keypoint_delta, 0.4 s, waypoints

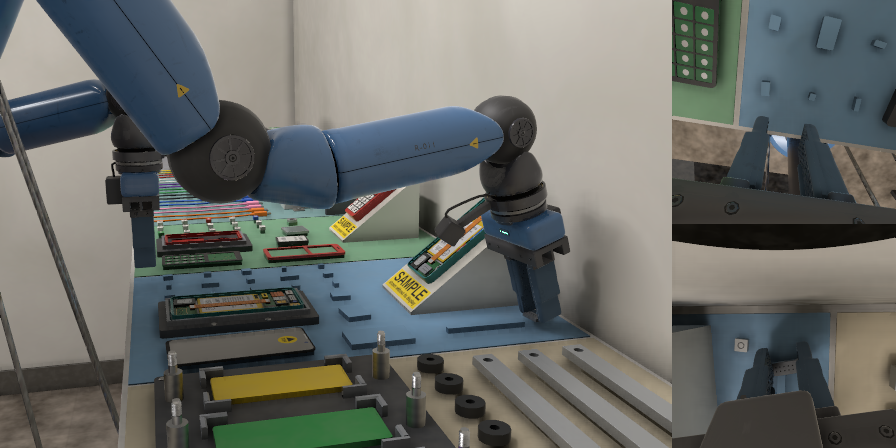R 244 294 850, 27 96 12, 40 0 -92, 25. L -273 275 1018, 0 100 0, 24 0 -97, 30. Base. Camera 314, 0 22 98, 100 0 0

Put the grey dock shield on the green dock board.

R413501501510499477490499522 L500500500 B500500500
